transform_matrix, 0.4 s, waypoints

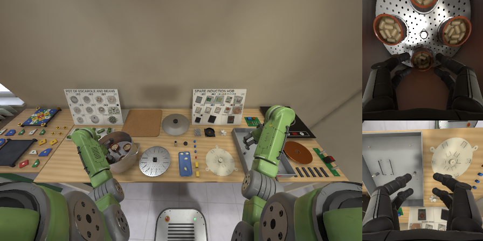R 455 -411 202, 0 0 -100, 0 100 0, 43, tips 18 -30 146, 18 30 146, -18 30 146, -18 -30 146. L 431 469 78, 0 0 -100, -71 -70 0, 52, tips 19 34 146, 18 -34 146, -18 -34 146, -18 34 146. Base. Head 0 49. Camera 111 0 824, 65 0 -76, 0 -100 0
right matrix: -1.000 0.000 0.001 0.455 0.000 1.000 0.000 -0.411 -0.001 0.000 -1.000 0.202; gripper: 0.043; thumb: 0.018 -0.030 0.146; index: 0.018 0.030 0.146; middle: -0.018 0.030 0.146; ring: -0.018 -0.030 0.146
left matrix: 0.704 -0.710 -0.001 0.431 -0.710 -0.704 0.000 0.469 0.000 0.001 -1.000 0.078; gripper: 0.052; thumb: 0.019 0.034 0.146; index: 0.018 -0.034 0.146; middle: -0.018 -0.034 0.146; ring: -0.018 0.034 0.146
base: 0.000 0.000 0.000
head: 0.001 0.861

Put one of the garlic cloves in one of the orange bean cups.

right matrix: -1.000 0.000 0.000 0.455 0.000 1.000 0.000 -0.411 0.000 0.000 -1.000 0.202; gripper: 0.044
left matrix: 0.704 -0.711 0.001 0.435 -0.711 -0.704 0.002 0.465 -0.001 -0.002 -1.000 0.187; index: 0.018 -0.035 0.146; middle: -0.018 -0.034 0.147; ring: -0.018 0.035 0.146
head: -0.002 0.861
